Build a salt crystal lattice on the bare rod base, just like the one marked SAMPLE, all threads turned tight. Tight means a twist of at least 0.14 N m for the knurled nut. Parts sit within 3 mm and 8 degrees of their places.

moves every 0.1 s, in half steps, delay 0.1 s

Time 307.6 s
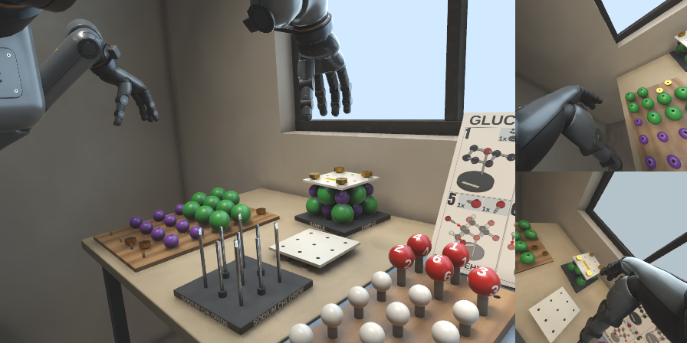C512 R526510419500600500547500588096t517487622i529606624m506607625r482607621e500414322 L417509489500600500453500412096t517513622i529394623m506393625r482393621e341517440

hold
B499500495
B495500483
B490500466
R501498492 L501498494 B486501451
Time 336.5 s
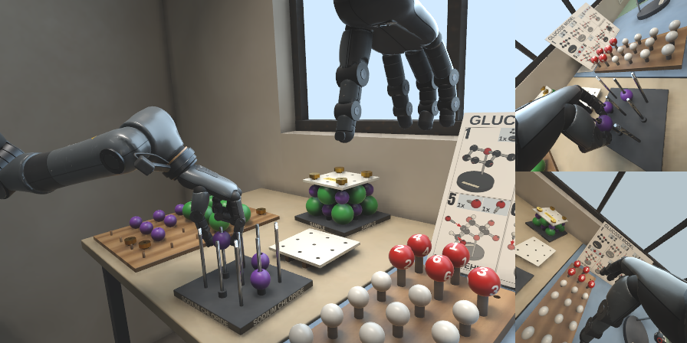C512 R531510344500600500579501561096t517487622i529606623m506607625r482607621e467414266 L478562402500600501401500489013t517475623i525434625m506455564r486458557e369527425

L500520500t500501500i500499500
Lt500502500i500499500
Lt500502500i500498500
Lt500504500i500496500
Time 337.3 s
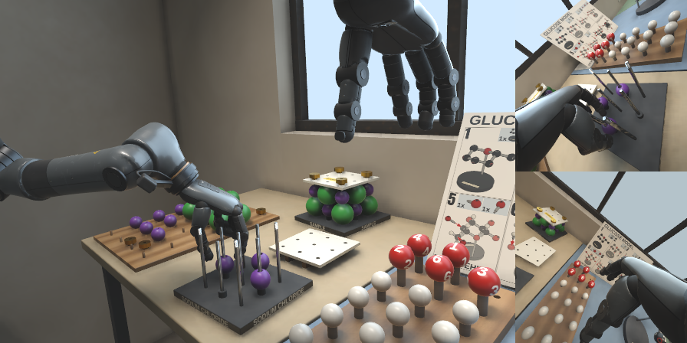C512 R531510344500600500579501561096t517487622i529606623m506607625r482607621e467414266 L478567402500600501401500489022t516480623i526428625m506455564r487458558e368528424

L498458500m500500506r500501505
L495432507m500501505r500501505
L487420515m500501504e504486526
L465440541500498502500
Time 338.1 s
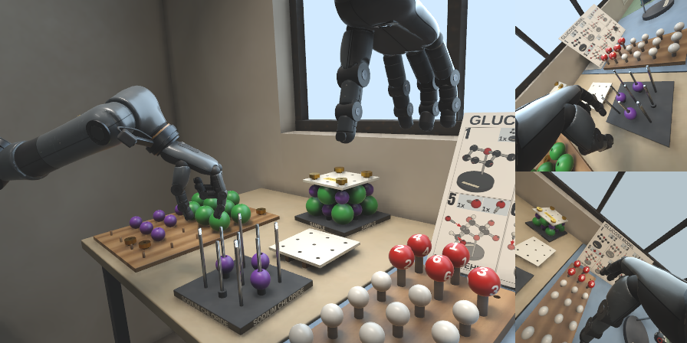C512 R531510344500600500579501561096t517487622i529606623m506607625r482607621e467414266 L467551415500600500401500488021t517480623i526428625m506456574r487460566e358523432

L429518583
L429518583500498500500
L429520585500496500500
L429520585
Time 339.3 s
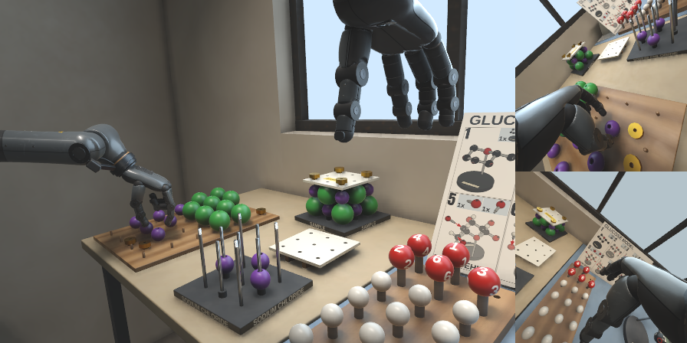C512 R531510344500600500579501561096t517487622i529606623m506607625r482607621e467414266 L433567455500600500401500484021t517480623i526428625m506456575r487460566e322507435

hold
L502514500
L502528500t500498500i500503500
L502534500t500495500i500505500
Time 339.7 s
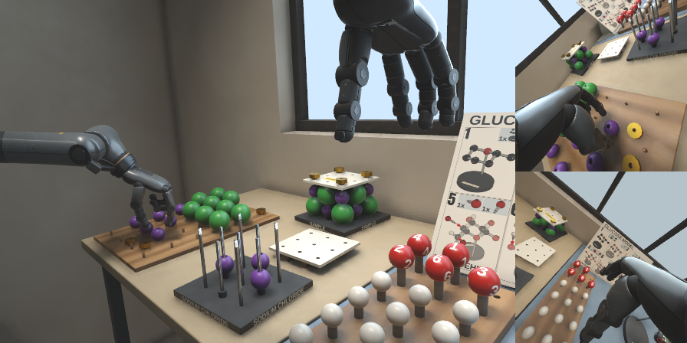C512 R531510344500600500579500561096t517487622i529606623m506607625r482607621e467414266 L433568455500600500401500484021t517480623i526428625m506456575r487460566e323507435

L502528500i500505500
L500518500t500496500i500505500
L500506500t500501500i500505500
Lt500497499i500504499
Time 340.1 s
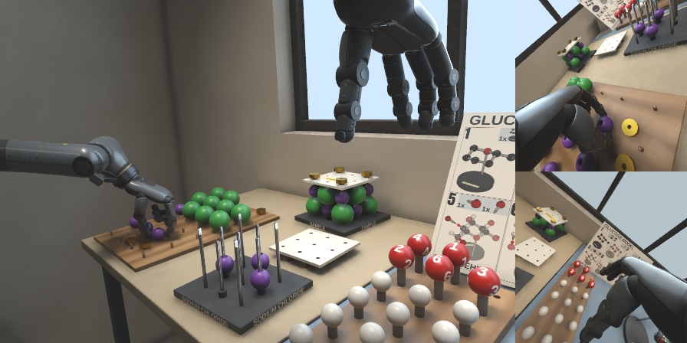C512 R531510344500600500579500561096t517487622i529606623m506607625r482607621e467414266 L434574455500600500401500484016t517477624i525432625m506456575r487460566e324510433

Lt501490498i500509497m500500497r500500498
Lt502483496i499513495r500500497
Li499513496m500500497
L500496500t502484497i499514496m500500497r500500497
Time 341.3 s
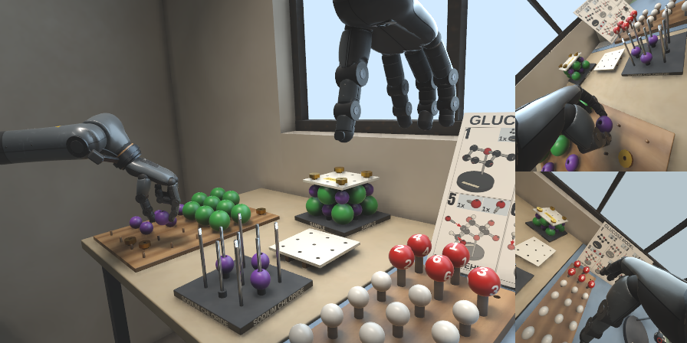C512 R531510344500600500579500561096t517487622i529606623m506607625r482607621e467414266 L442560442500600500401500485013t515475623i525434625m506456566r487459558e328513434

L555466415500504500500
L553466415
L553466415500502500500
L555466415500502500500
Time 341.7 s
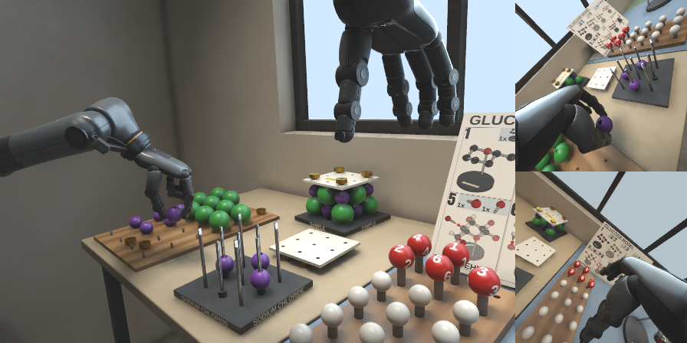C512 R531510344500600499579501561096t517487622i529606623m506607625r482607621e467414266 L454553424500600500401500486014t515475623i525434625m506455564r487458557e342521431

L555466417
L553466417500502500500
L553466415500504500500
L553468417
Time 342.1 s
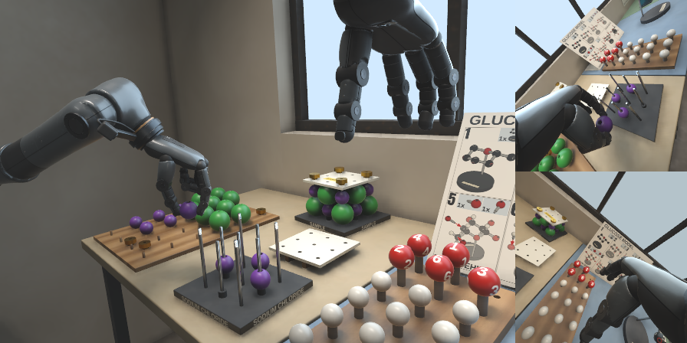C512 R531510344500600499579500561096t517487622i529606623m506607625r482607621e467414266 L465546405500600500401500487014t515475623i525434625m506455564r487458557e360526428

L551478421t505485497i499515495r500499499
L546492428500502498500
L528514451
L510528479
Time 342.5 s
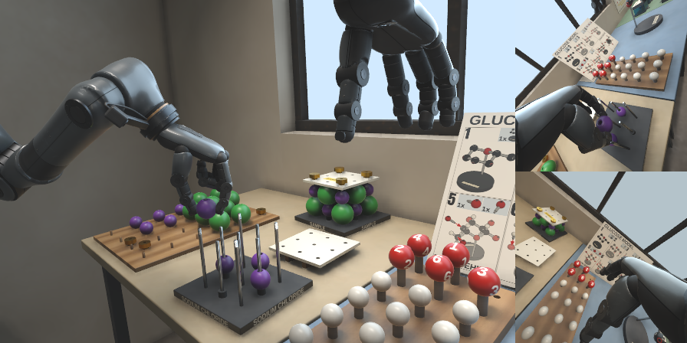C512 R531510344500600500579500561096t517487622i529606623m506607625r482607621e467414266 L477541388500600500401500489014t517476623i525434625m506455564r486457556e377527421

L502524496
hold
hold
hold
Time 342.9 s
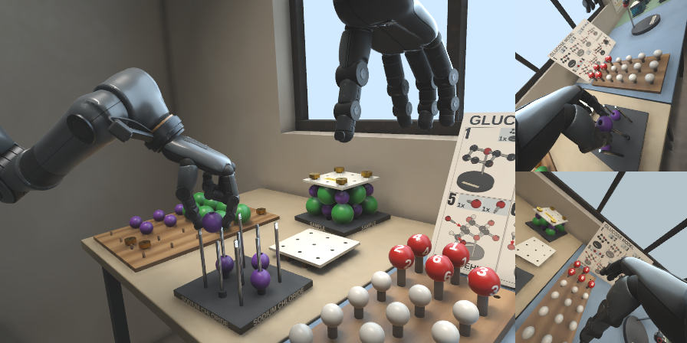C512 R531510344500600500579500561096t517487622i529606623m506607625r482607621e467414266 L478545386500600500401500489014t517476623i525435625m506455564r486457556e377528420

hold
L500502502
L500506502
L500508502500500502500
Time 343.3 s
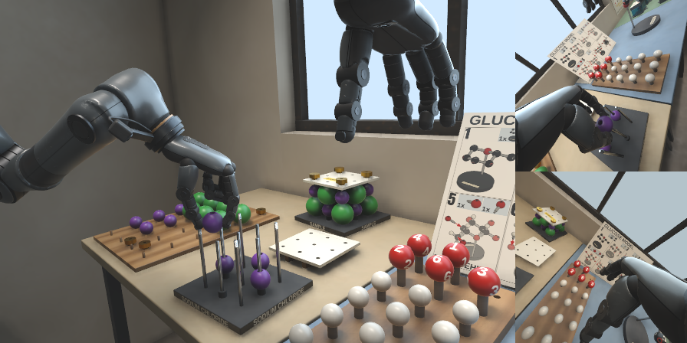C512 R531510344500600500579501561096t517487622i529606623m506607625r482607621e467414266 L478546386501600500401501489014t517476623i525435625m506455564r486457556e377528420

L500508502
L500510500
L500512500
L500512500
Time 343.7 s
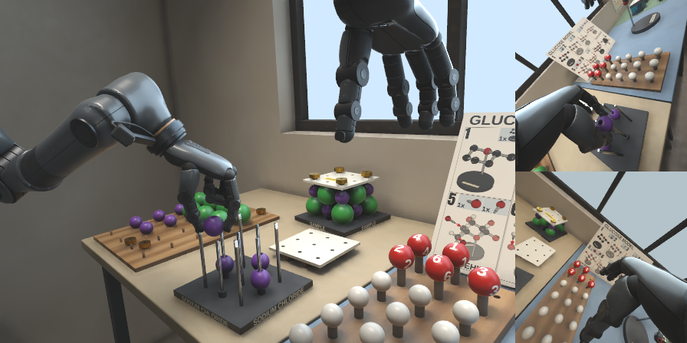C512 R531510344500600500579501561096t517487622i529606623m506607625r482607621e467414266 L478548386500600500401500489014t517476623i525435625m506455564r486457556e377528420

L500510500
L500512500
L500512500
hold
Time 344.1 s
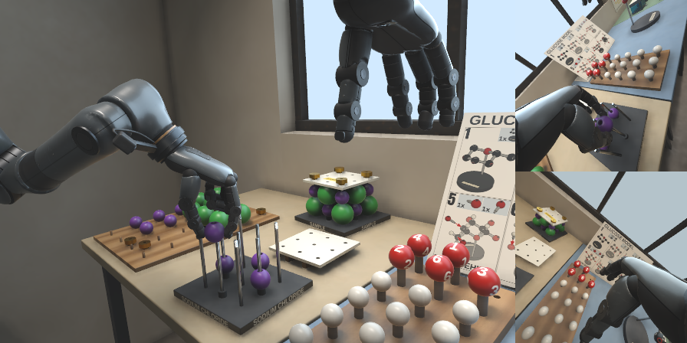C512 R531510344500600500579501561096t517487622i529606623m506607625r482607621e467414266 L478550386500600500401500489014t517476623i525435625m506455564r486457556e376528419

hold
hold
L498500500
L498502500
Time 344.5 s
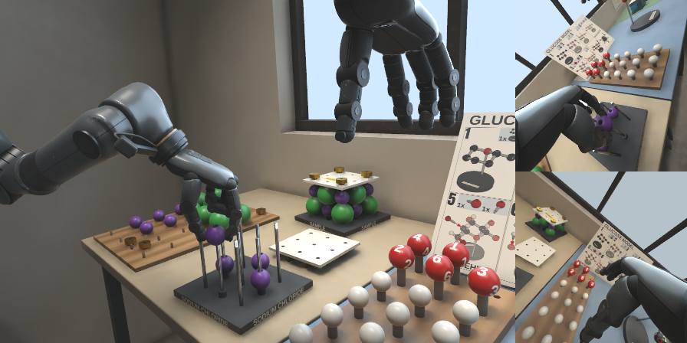C512 R531510344500600500579501561096t517487622i529606623m506607625r482607621e467414266 L479551386500600500401500489014t517475623i525434625m506455564r486457556e376528419

L498516500
L498534500e490500503
L498550500e488502501
L498558500t502489498i499512497e486504497
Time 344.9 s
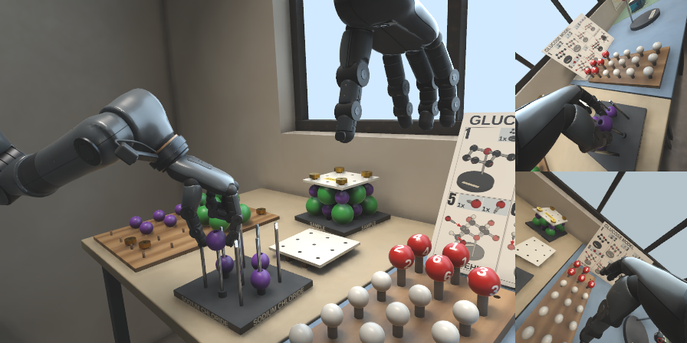C512 R531510344500600500579501561096t517487622i529606623m506607625r482607621e467414266 L478554386500600500401500489014t517475623i525434625m506455564r486457556e375529419

L498552500t501496499i500504499e488504495
L498540500t500501500i500499500e490502497
L500522500t500502500
L500508500t500502500i500499500
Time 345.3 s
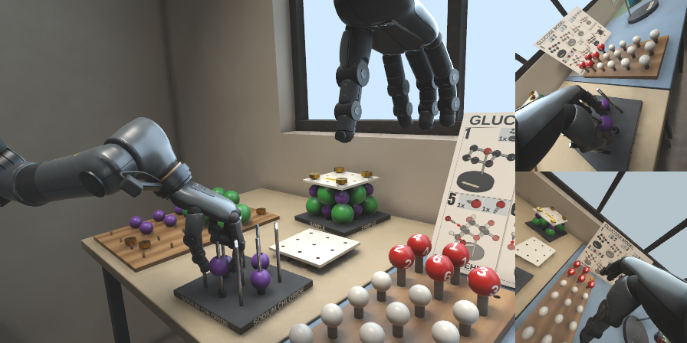C512 R531510344500600500579501561096t517487622i529606623m506607625r482607621e467414266 L478565386499600501401499489015t517475623i525432625m506455564r486457556e372529419

Lt500503500i500499500
Lt500504500i500497500
Lt500503500
hold
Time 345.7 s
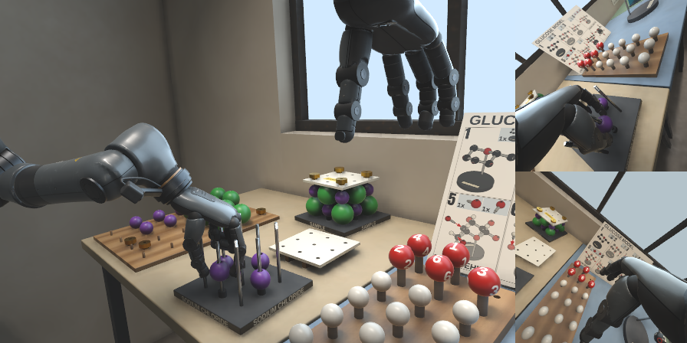C512 R531510344500600500579501561096t517487622i529606623m506607625r482607621e467414266 L478566386500600500401500489019t517479623i526430625m506455564r486457556e372529419

Li500499500m500501504r500501503
L500496500m500500506r500501505
L500480500m500500506r500501505
L500458500m500500506r500501505
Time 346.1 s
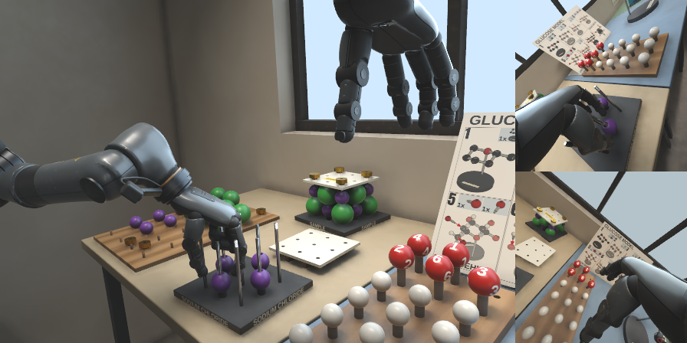C512 R531510344500600500579501561096t517487622i529606623m506607625r482607621e467414266 L478566386500600500401500489021t517480623i526428625m506456567r487458559e372529419

L500430500m500500505r500501505
L500410504r500501504
L496410528500498500500m500500502r500501503
L493428559t500502500i500497500
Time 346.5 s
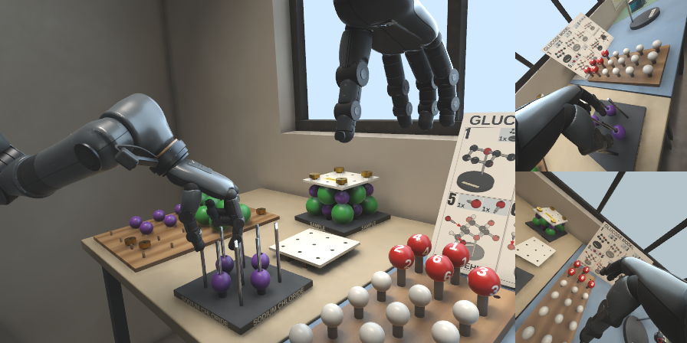C512 R531510344500600500579500561096t517487622i529606623m506607625r482607621e467414266 L478552387500600500401500489022t517480623i526428625m506456574r487459565e375528420

L489468585t500508500i501492500
L489502601498498502500t500509500i501491500
L488522610
L488526610500498500500
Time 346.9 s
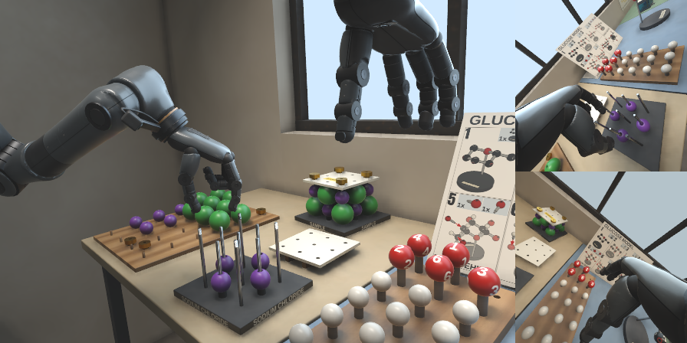C512 R531510344500600500579501561096t517487622i529606623m506607625r482607621e467414266 L476544403500600500401500488031t517486623i526421625m506456575r487460566e372526426

L489526607500496498500e459482536
L489528607
L487528608
L487526608502498500500
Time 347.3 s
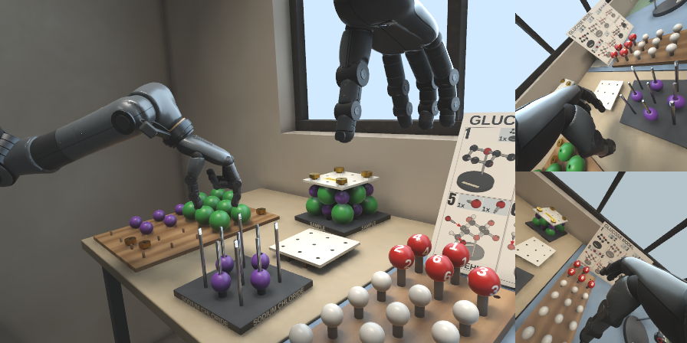C512 R531510344500600500579500561096t517487622i529606623m506607625r482607621e467414266 L474550426500600499401500486035t517489623i527418625m506456575r487460566e363522434

L487526608502496500500
L487526608
L489524603
L490524595500498498500
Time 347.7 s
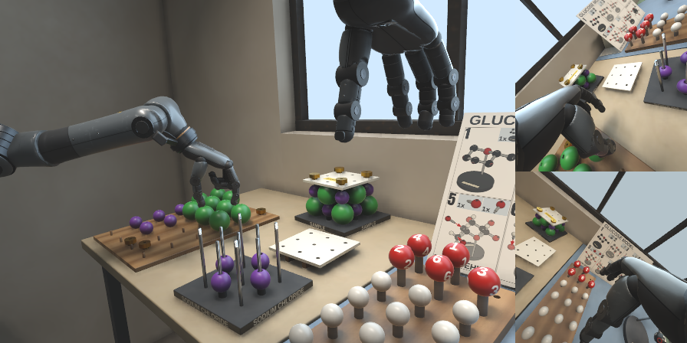C512 R531510344500600500579500561096t517487622i529606623m506607625r482607621e467414266 L471555449500600500401500485035t517489623i527418625m506456575r487460566e359518439

L492528567
L495530535500498500500
L497520512
hold
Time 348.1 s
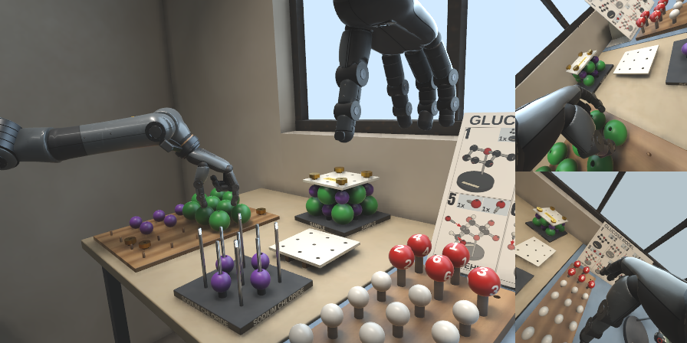C512 R531510344500600500579500561096t517487622i529606623m506607625r482607621e467414266 L469561464500600499401500484035t517489623i527418625m506456575r487460566e358515442

hold
hold
L500518496
L499536494502500500500t500496500i500503500
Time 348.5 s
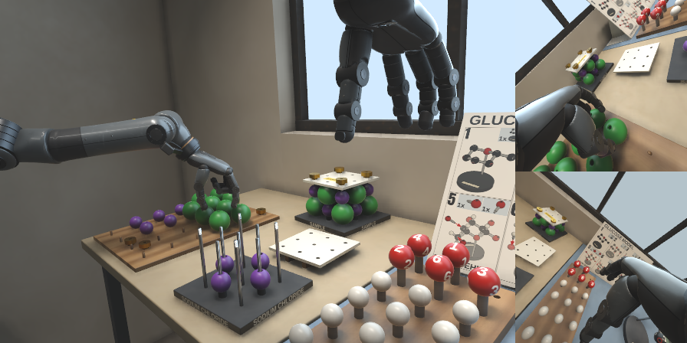C512 R531510344500600500579500561096t517487622i529606623m506607625r482607621e467414266 L469562465500600499401500484035t517489623i527418625m506456575r487460566e358515442

L500544496t500494500i499505500
L498540498t500494500
L498524500i499505500
L500508500t500501500i499506500
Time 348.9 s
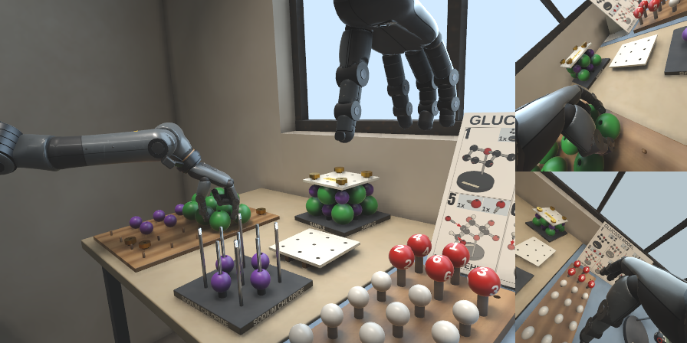C512 R531510344500600500579501561096t517487622i529606623m506607625r482607621e467414266 L469570464500600500401500484029t517485623i526423625m506456575r487460566e359518439

Lt501498500i500504499
Lt501491499i499509498m500500498r500500498
Lt501483498i499513497m500500497r500500497
Lt501482497i499514497m500500497
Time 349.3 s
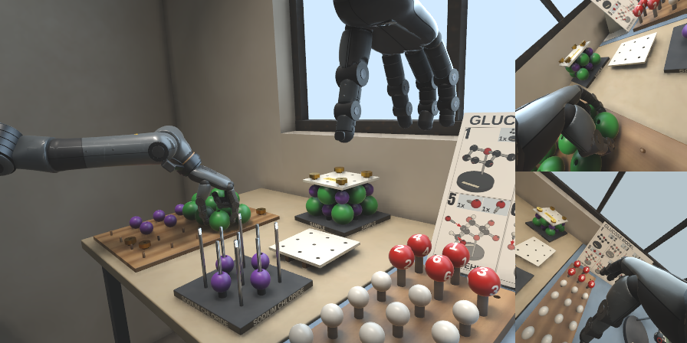C512 R531510344500600500579500561096t517487622i529606623m506607625r482607621e467414266 L469571464500600500401500484029t517486623i526425625m506456574r487460566e359518439

L500498500t502482498i499515497m500500497r500500497
L500482500m500500497r500500497
L502460498m500500497
L505432484m500500497r500500497
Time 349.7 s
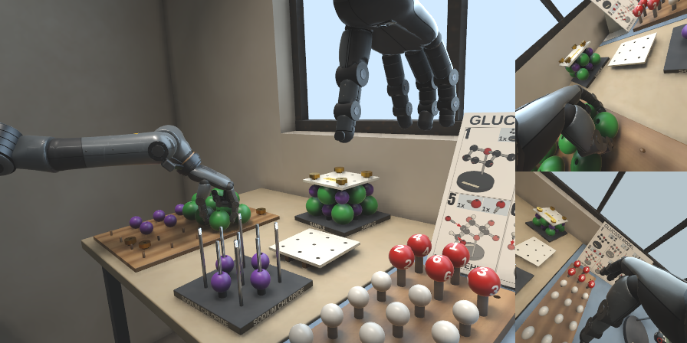C512 R531510344500600500579501561096t517487622i529606623m506607625r482607621e467414266 L469570464500600500401500484027t515484623i526425625m506456570r487460562e359518440

L509418463
L514426436500502500500i499516497m500500497r500499497
L520442414
L523456402500504502500t504484498m500500497
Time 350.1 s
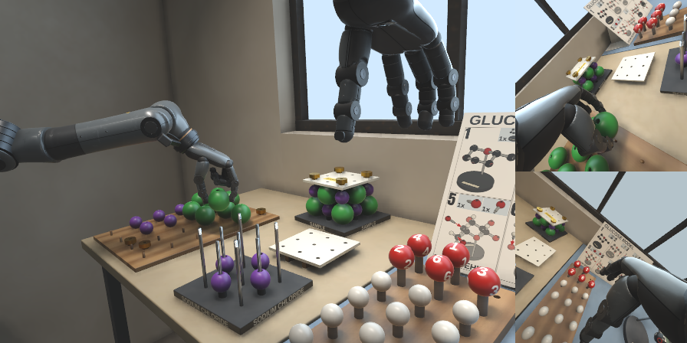C512 R531510344500600500579501561096t517487622i529606623m506607625r482607621e467414266 L471555456501600500401501484027t515484624i526425625m506456567r487460559e359516441

L525464397m500499498r500499499
L525466397
L525466395498502500500
L525464395498504500500
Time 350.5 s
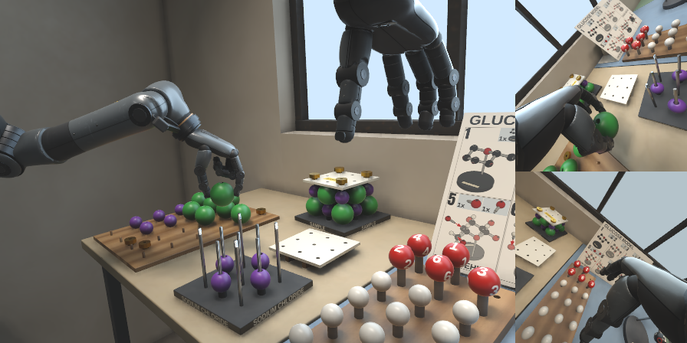C512 R531510344500600499579501561096t517487622i529606623m506607625r482607621e467414266 L476546435500600501401500485027t516484624i526425625m506455564r487458557e365519437

L525464395500504500500
L525466397
L523470398500502500500
L523484402500504500500
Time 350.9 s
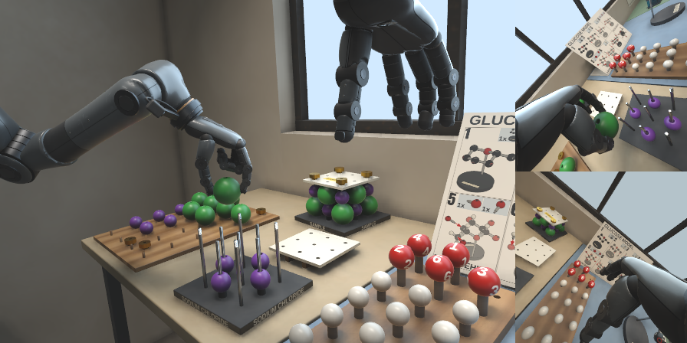C512 R531510344500600499579501561096t517487622i529606623m506607625r482607621e467414266 L482539412500600500401500487027t516484624i526425625m506455564r487458557e376522432

L520504412
L513524445
L504534478
L500526496
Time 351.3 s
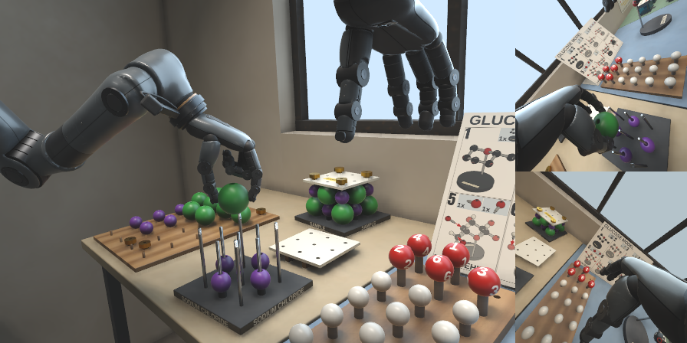C512 R531510344500600500579501561096t517487622i529606623m506607625r482607621e467414266 L486539395500600501401500489027t516484624i526425625m506455564r487458557e384523425

hold
hold
hold
L500500500
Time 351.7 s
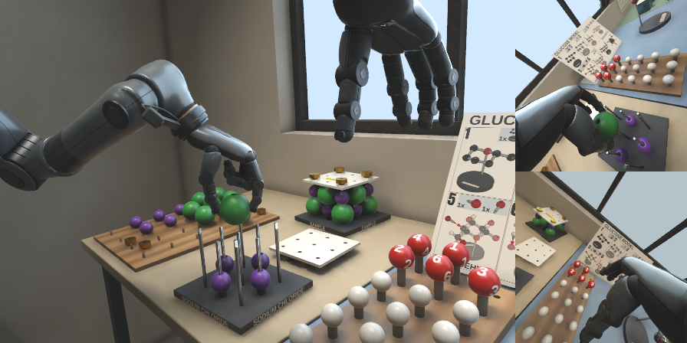C512 R531510344500600499579501561096t517487622i529606623m506607625r482607621e467414266 L486542394500600500401500489027t516484624i526425625m506455564r487458557e383524425

L500504500
L500508500
L502508500498500500500
L502508502
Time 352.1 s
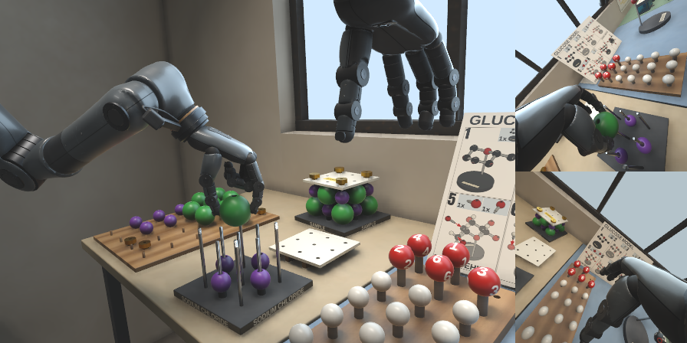C512 R531510344500600500579501561096t517487622i529606623m506607625r482607621e467414266 L486543394500600500401500489027t516484624i526425625m506455564r487458557e383524425

L500510500
L500512500
L500510500
L500510500
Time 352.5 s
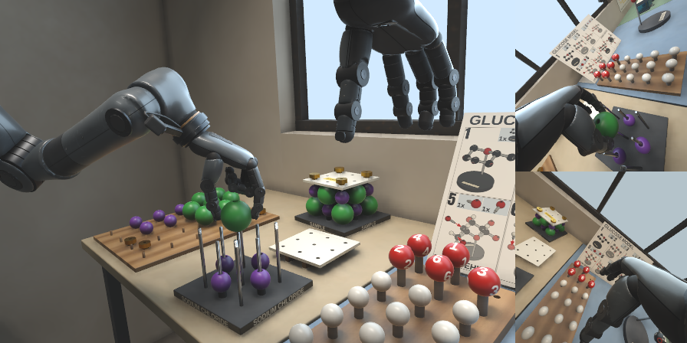C512 R531510344500600500579501561096t517487622i529606623m506607625r482607621e467414266 L487546394500600499401500489027t516484624i526425625m506455564r487458557e383524424

L500510500
L500510500
L498506500
hold
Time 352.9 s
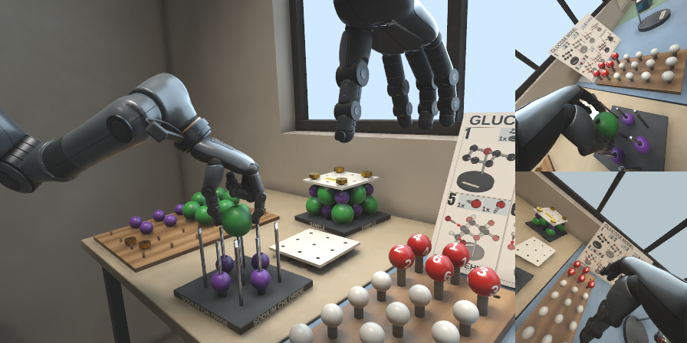C512 R531510344500600500579501561096t517487622i529606623m506607625r482607621e467414266 L487548394500600499401500489027t516484624i526425625m506455564r487458557e382525424

L500500500
Le503496506
hold
hold
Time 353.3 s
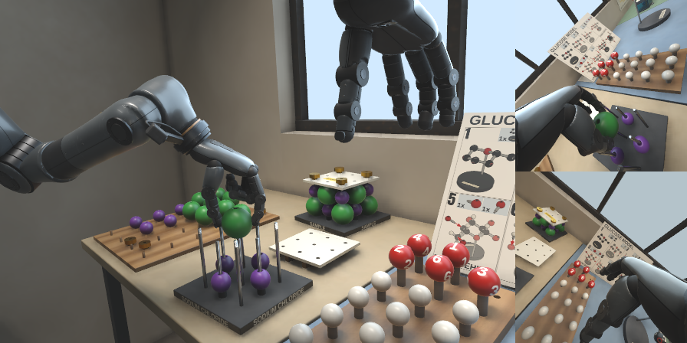C512 R531510344500600500579500561096t517487622i529606623m506607625r482607621e467414266 L487548394500600499401500489027t516484624i526425625m506455564r487458557e382524424

L500516500
L500536500
L498554500
L498562500t503488498i499512498r500499499
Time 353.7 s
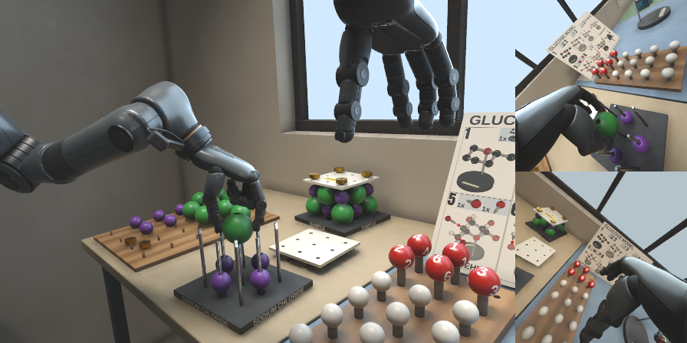C512 R531510344500600500579500561096t517487622i529606623m506607625r482607621e467414266 L487552394500600499401500489027t516484624i526425625m506455564r487458557e381525424

L500554500t501496500i500504500r500499500
L500540500t500501500i500499500r500501500
L498522500t500501500i500499500r500501501
Lt500502500i500499500
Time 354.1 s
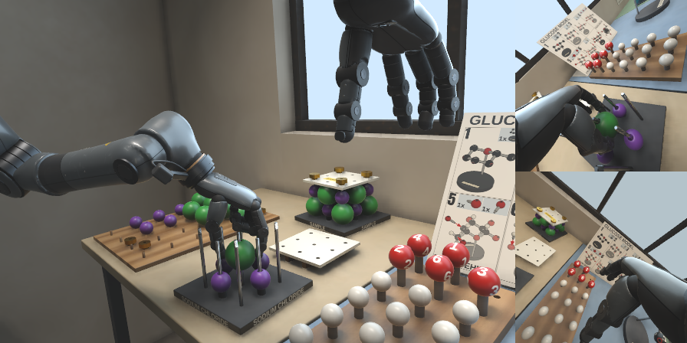C512 R531510344500600500579501561096t517487622i529606623m506607625r482607621e467414266 L487563394500600500401500489029t516485624i526424625m506455564r486458557e378526423

L500500500t500502500i500498500
Lt500505500i501495500m500500502r500500501
Lt500504500m500501505r500501505
Lm500502507r500501505
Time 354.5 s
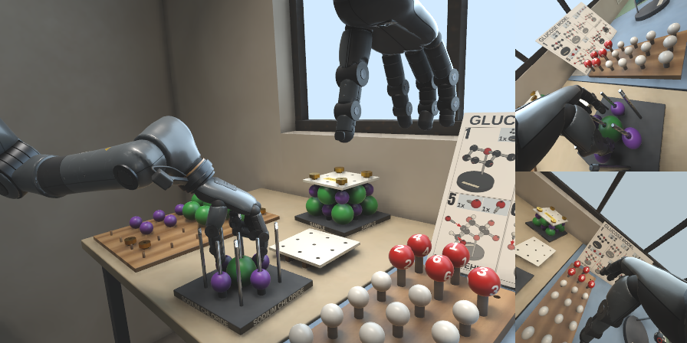C512 R531510344500600500579500561096t517487622i529606623m506607625r482607621e467414266 L486564394500600499401500489033t516488624i526421625m506455564r487458558e378527422

L500496500t501500500m500501507r500501506
L500480500m500500506r500500505
L500458502
L499432508r500500502
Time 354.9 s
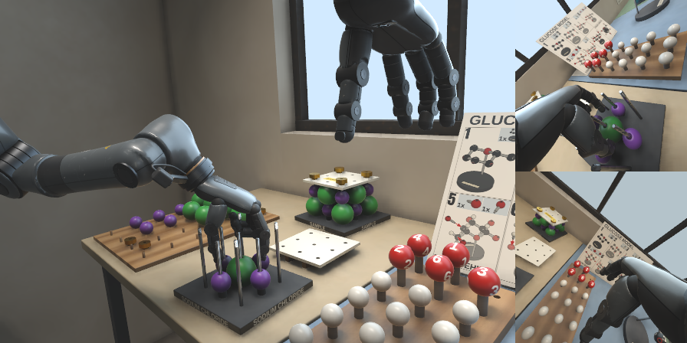C512 R531510344500600500579501561096t517487622i529606623m506607625r482607621e467414266 L487563394500600499401500489036t517490624i527418625m506457573r487460565e378526422

L498418520m500500501
L497436554
L496466589500498500500e486478543
L493492607
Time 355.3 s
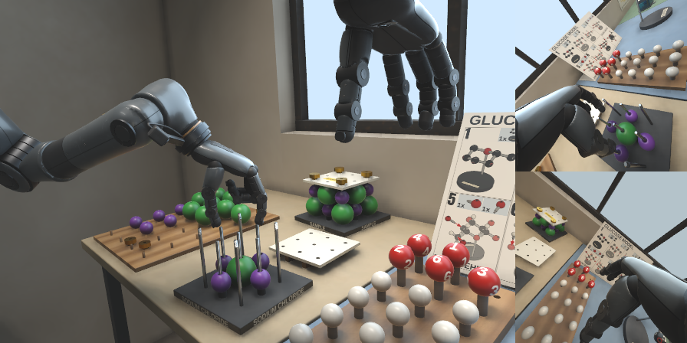C512 R531510344500600500579500561096t517487622i529606623m506607625r482607621e467414266 L486548400500600500401500489036t517490624i527418625m506456575r487460566e380524427

L494504611500498500500
L494510611
L494510611500498500500
L494510609502496500500
